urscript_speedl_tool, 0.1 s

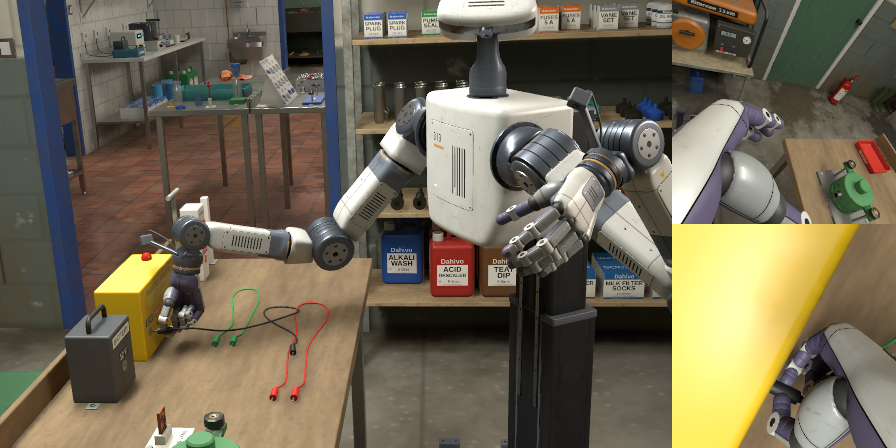R -394 732 1673, -30 63 -71, 9 76 64, 2, tips 18 34 106, 18 57 108, 6 46 62, -10 43 55, -22 42 50. L 217 356 1099, -84 52 13, 8 -11 99, 96, tips 15 12 123, 21 -106 124, 4 -106 125, -13 -107 122, -28 -104 102. Base. Camera 782, -1 29 96, 100 4 0

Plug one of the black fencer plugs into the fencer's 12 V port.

speedl(in_tool([0.023, -0.002, 0.002, 0.00, 0.00, 0.00]), a=5) # right
rq_move(253) # right
set_thumb([0.000, 0.000, 0.000]) # right
set_index([0.000, 0.000, 0.000]) # right
set_middle([0.000, 0.000, 0.000]) # right
set_ring([0.000, 0.000, 0.000]) # right
set_little([0.000, 0.000, 0.000]) # right
speedl(in_tool([0.000, 0.000, 0.000, 0.00, 0.00, 0.00]), a=5) # left
rq_move(0) # left
set_thumb([0.000, 0.000, 0.000]) # left
set_index([0.000, 0.000, 0.000]) # left
set_middle([0.000, 0.000, 0.000]) # left
set_ring([0.000, 0.000, 0.000]) # left
set_little([0.000, 0.000, 0.000]) # left
set_base([0.000, 0.000, 0.00])
